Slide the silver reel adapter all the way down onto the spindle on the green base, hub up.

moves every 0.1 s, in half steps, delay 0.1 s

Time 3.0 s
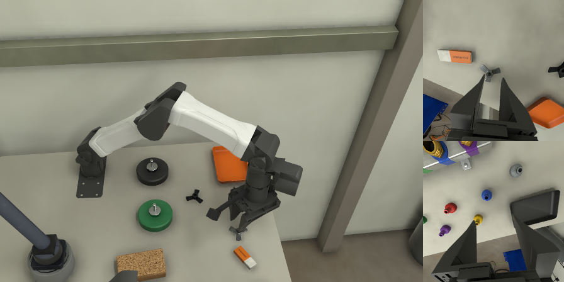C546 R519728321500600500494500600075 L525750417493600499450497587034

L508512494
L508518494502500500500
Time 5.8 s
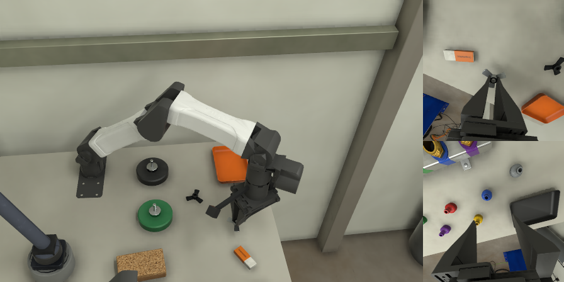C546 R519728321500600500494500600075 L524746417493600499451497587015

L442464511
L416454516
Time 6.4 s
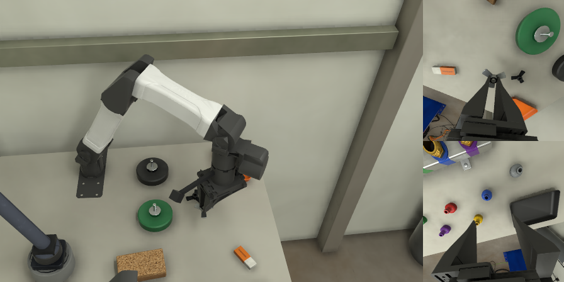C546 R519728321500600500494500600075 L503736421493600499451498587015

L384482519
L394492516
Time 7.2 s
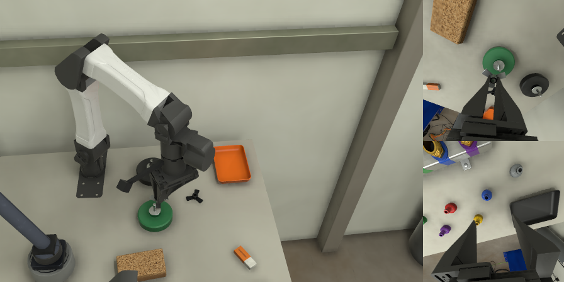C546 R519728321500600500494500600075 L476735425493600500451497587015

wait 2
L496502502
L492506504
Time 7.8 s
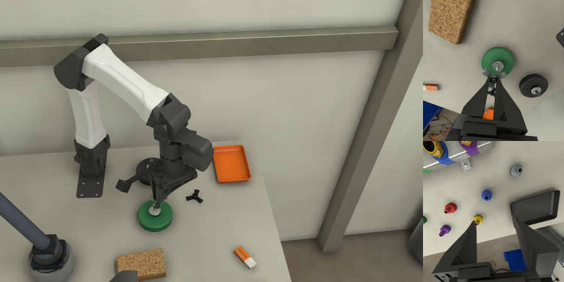C546 R519728321500600500494500600075 L475736426493600500451497587015

L490516508
L494516504
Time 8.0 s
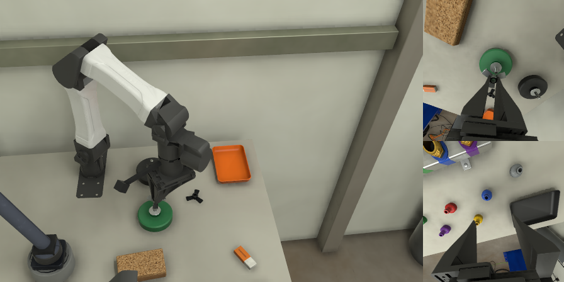C546 R519728321500600500494500600075 L474737427493600500450497587015

L498514502
L500510502
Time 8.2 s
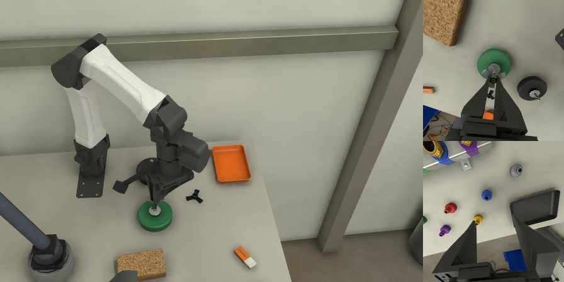C546 R519728321500600500494500600075 L473739427493600500450497587015

L500506500
hold
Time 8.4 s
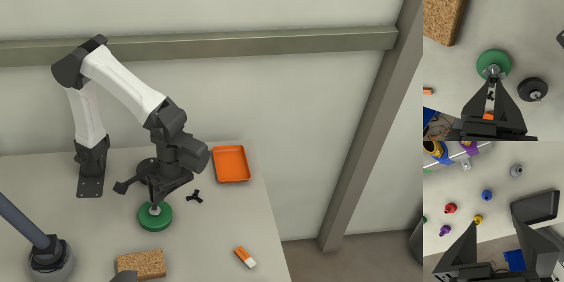C546 R519728321500600500494500600075 L473740427493600500450497587015

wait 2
L498502498
L498504496
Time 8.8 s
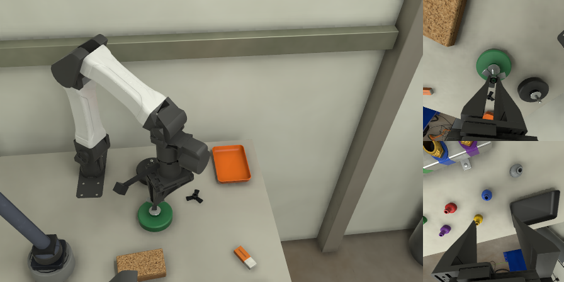C546 R519728321500600500494500600075 L473740427493600500450497587015

L498506498
L498510498
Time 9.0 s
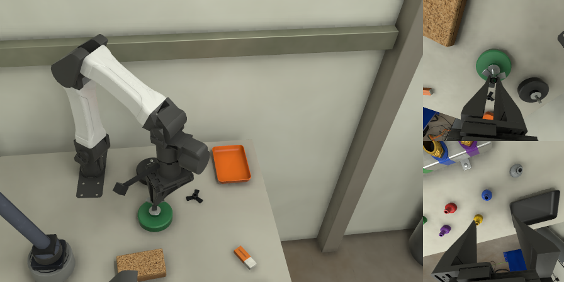C546 R519728321500600500494500600075 L473740427493600500451497587015

L498512500
L500512500
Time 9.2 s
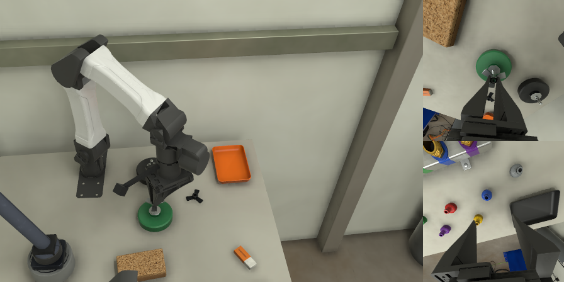C546 R519728321500600500494500600075 L473741427493600500451497587015

L500508498
hold
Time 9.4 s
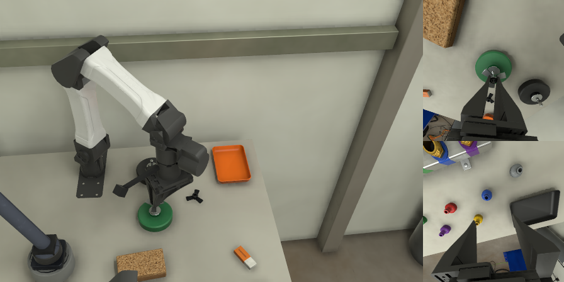C546 R519728321500600500494500600075 L473742427493600500451497587015

L500502500
hold
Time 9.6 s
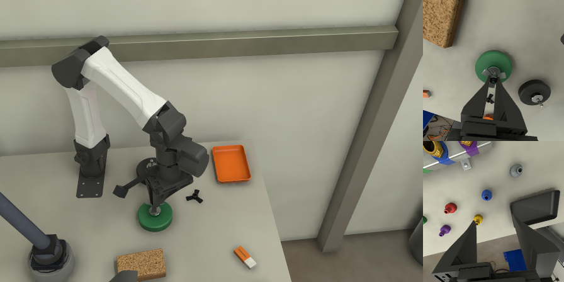C546 R519728321500600500494500600075 L473743427493600500451497587015

L500502498
L500506498
L500512500
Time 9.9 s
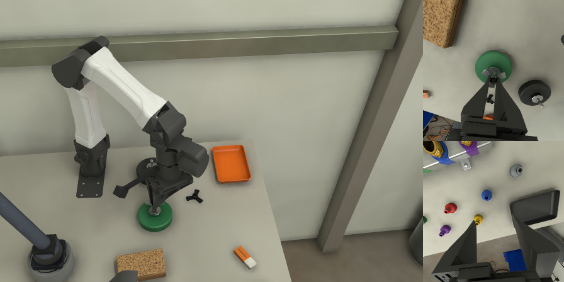C546 R519728321500600500494500600075 L473743427493600500451497587015

L500518500
L500522498
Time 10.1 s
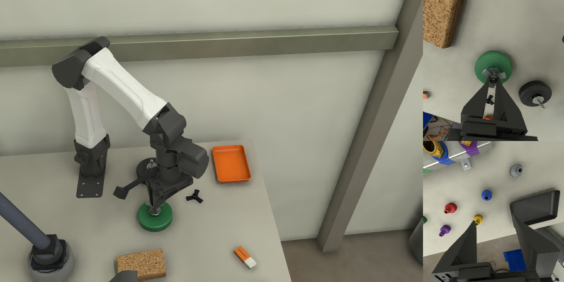C546 R519728321500600500494500600075 L473744427493600500451497587015

L500522500
L502518500
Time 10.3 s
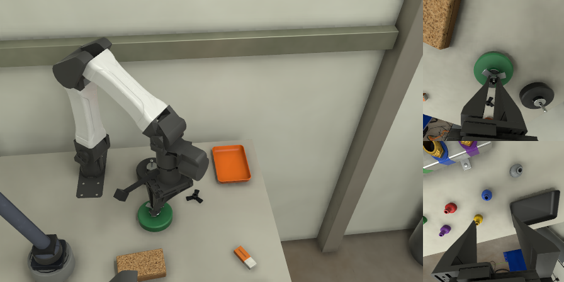C546 R519728321500600500494500600075 L473746427493600500451497587015

L500512498
L500510498
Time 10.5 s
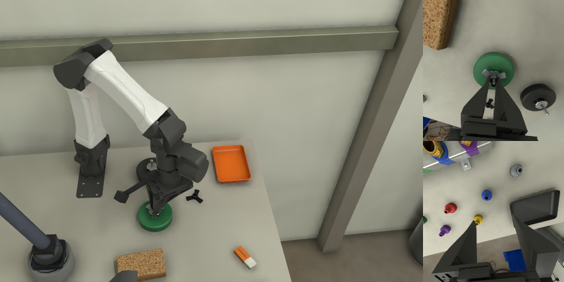C546 R519728321500600500494500600075 L473747427493600499451497587015

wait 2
L500506500500500500510
L500502500500500500521
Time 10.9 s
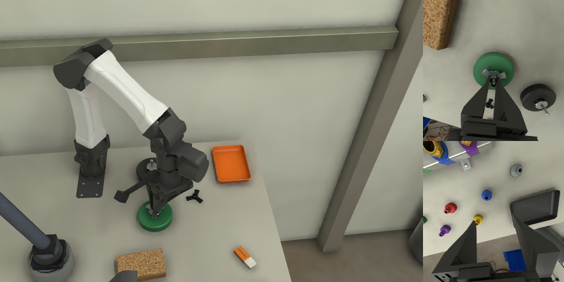C546 R519728321500600500494500600075 L473747427493600499451497587015

hold
L494502510506500502520
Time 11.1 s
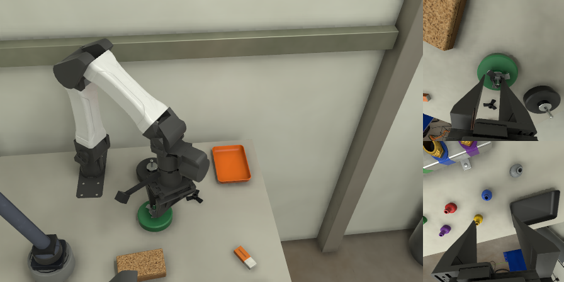C546 R519728321500600500494500600075 L473747426494600497450500587035

L494490512
L492476514508502504520
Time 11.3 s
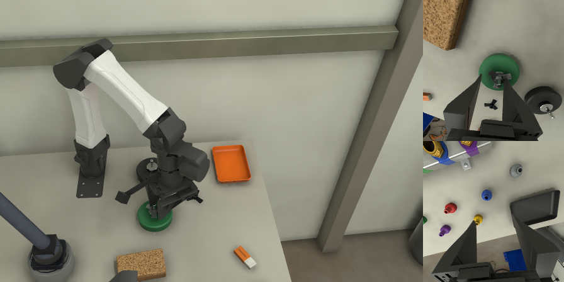C546 R519728321500600500494500600075 L474747425494600496450501586055

L494448508
L498426504
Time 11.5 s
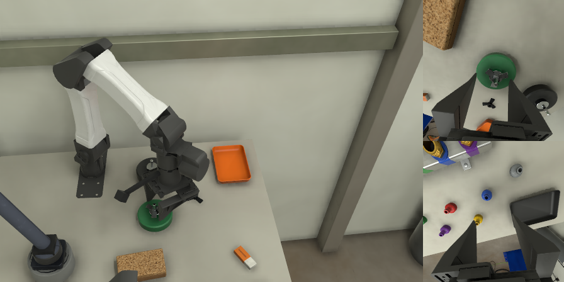C546 R519728321500600500494500600075 L473745426493600498450498587075

L498414502
L498418502
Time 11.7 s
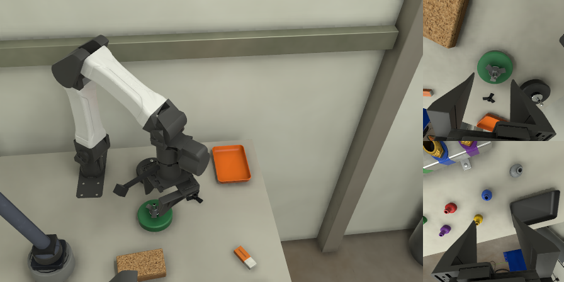C546 R519728321500600500494500600075 L473739426493600499450498587075

L498442504
L498468504
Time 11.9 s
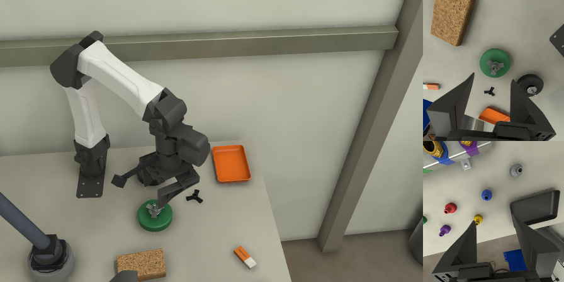C546 R519728321500600500494500600075 L473731426493600499451497587075

L500486502
hold
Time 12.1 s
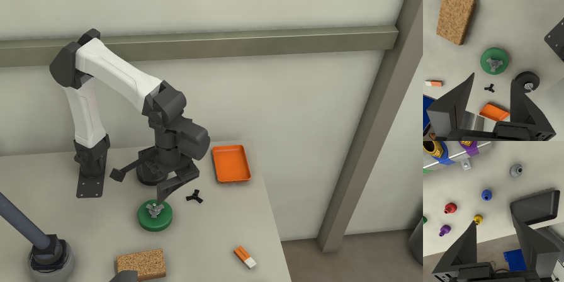C546 R519728321500600500494500600075 L472727427492600499451497587075

hold
hold
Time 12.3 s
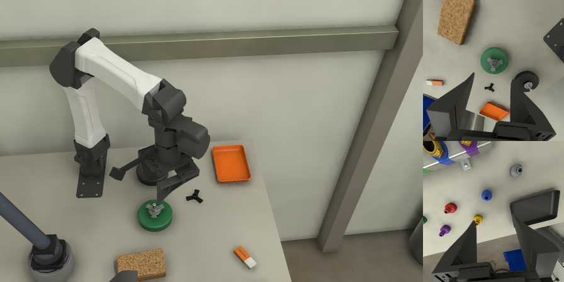C546 R519728321500600500494500600075 L473727427492600499451497587075

hold
hold
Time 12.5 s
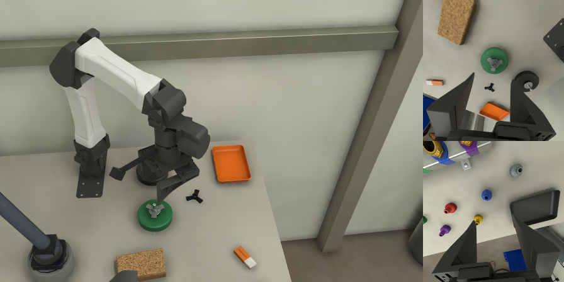C546 R519728321500600500494500600075 L473727427492600499451497587075

hold
hold
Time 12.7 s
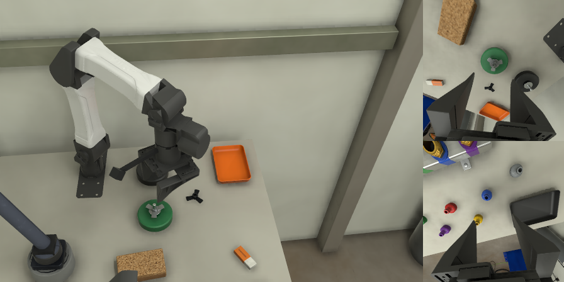C546 R519728321500600500494500600075 L473727426492600499451497587075

hold
hold
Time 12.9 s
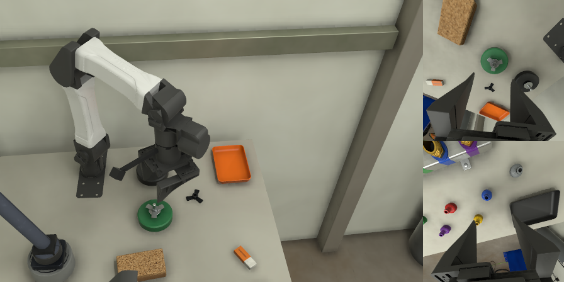C546 R519728321500600500494500600075 L473727426492600499451497587075

hold
hold
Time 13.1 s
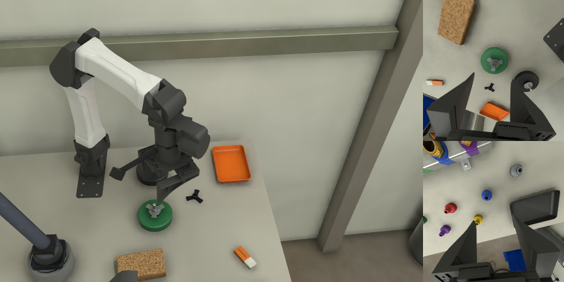C546 R519728321500600500494500600075 L473727426492600499451497587075

done
